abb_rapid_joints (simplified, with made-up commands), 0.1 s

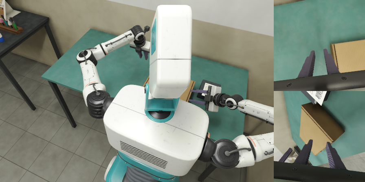R joints 113 58 -134 122 -81 11 -69, 459 -94 148, 35 70 -62, -74 -20 -65, 44. L joints 82 47 -70 90 70 -87 -140, 603 279 196, 38 0 -93, 0 -100 0, 29. Torso joints 367. Base. Camera -290 -77 1018, 58 26 -77, 42 -91 1
T_ROB_R: MoveAbsJ [112.5,57.9,-134.3,122.1,-81.1,11.2,-68.7], v10, fine, tool0;
T_ROB_R: g_MoveTo 44.3;
T_ROB_L: MoveAbsJ [81.5,47.2,-69.8,90.0,69.9,-86.8,-140.5], v10, fine, tool0;
T_ROB_L: g_MoveTo 28.8;
Set_torso [367.4];
Set_base [0.0,0.0,0.0];

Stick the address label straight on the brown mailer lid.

T_ROB_R: MoveAbsJ [102.7,65.1,-122.7,119.4,-62.2,18.0,-95.0], v500, fine, tool0;
T_ROB_R: g_MoveTo 40.3;
T_ROB_L: MoveAbsJ [81.9,47.1,-69.7,89.9,70.1,-87.3,-140.6], v20, fine, tool0;
Set_torso [363.3];
Set_base [0.2,0.0,0.0];
